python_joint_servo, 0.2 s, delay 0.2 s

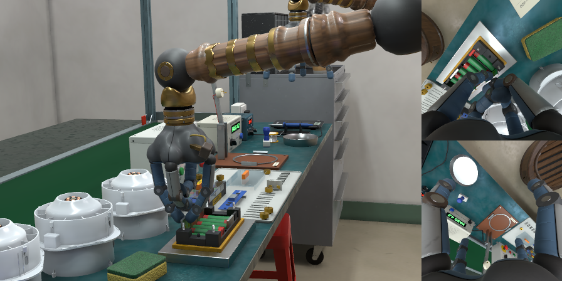R joints 64 89 -84 112 91 -96 -42, 621 -348 275, 0 0 -100, 0 100 0, 195, tips 0 -110 179, 109 0 179, 0 109 179, -109 0 179. L joints 70 80 -98 78 82 -81 -80, 674 613 76, -3 0 -100, -2 100 0, 0, tips 0 -14 154, 10 0 179, 0 25 113, -11 0 180. Torso joints 292. Base. Camera 272 1627 426, 32 -93 -18, -95 -32 -3
right.servo_j([1.121, 1.549, -1.460, 1.961, 1.590, -1.679, -0.731])
right.gripper.move(0.195)
right.move_thumb(0.000, -0.110, 0.179)
right.move_index(0.109, 0.000, 0.179)
right.move_middle(0.000, 0.109, 0.179)
right.move_ring(-0.109, 0.000, 0.179)
left.servo_j([1.219, 1.402, -1.712, 1.363, 1.434, -1.422, -1.388])
left.gripper.move(0.000)
left.move_thumb(0.000, -0.014, 0.154)
left.move_index(0.010, 0.000, 0.179)
left.move_middle(0.000, 0.025, 0.113)
left.move_ring(-0.011, 0.000, 0.180)
torso.move(0.292)
base.move(0.000, 0.000, 0.000)

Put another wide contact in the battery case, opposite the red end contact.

left.servo_j([1.224, 1.402, -1.715, 1.380, 1.421, -1.415, -1.373])
left.move_thumb(0.000, -0.016, 0.153)
left.move_index(0.004, 0.000, 0.176)
left.move_middle(0.000, 0.026, 0.112)
left.move_ring(-0.006, 0.000, 0.178)
